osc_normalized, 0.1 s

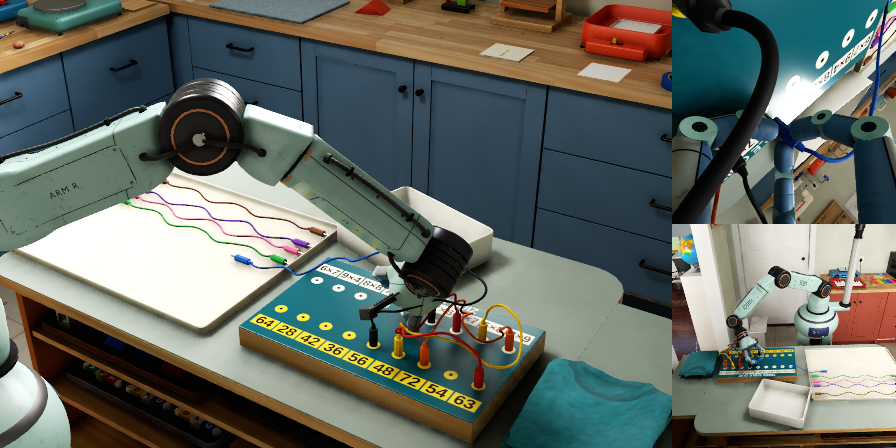R 477 -390 872, 54 49 -69, 56 41 72, 13, tips 0 -14 133, 13 7 133, -13 7 133. Base. Camera -552 -984 1669, 71 50 -49, 57 -82 -2

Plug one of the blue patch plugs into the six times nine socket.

[0.000, 0.000, 0.000, -0.001, 0.007, -0.007, 0.86, 0.000, 0.000, 0.000, 0.000, 0.000, 0.000, 0.000, 0.000, 0.000, 0.000, 0.000, 0.000]
